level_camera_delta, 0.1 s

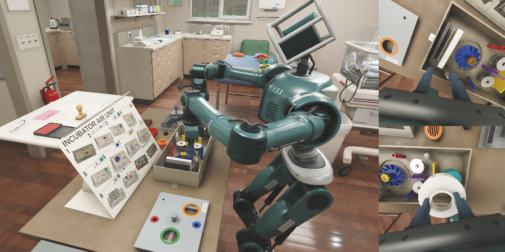R 49 463 1025, 0 100 1, -2 -1 100, 50. L 14 499 776, 0 100 0, -2 0 100, 37. Base. Camera 630, 1 45 89, 100 -2 0

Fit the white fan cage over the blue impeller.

R477509442499500501495 L522486442500514500500 B500500500
